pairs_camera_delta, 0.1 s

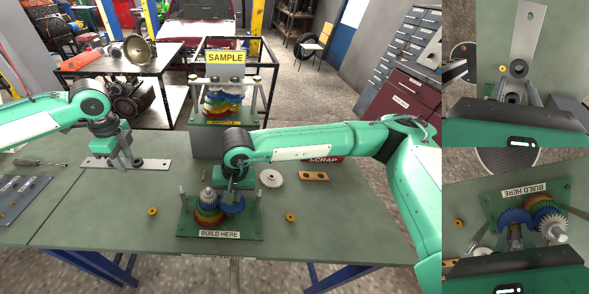R 34 153 543, 0 73 69, -100 -3 3, 25. L -284 47 533, 0 73 68, 4 -68 73, 39. Base. Camera 606, 0 -73 -68

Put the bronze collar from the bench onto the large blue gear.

R: position x=+0 y=+2 z=+2 rotation rx=-0.1 ry=+0.0 rz=+0.0 grip=+17 | L: position x=+0 y=-1 z=+0 rotation rx=+0.0 ry=-0.1 rz=+0.1 grip=-10 | base forward=+0 left=+0 turn_left=+0.0
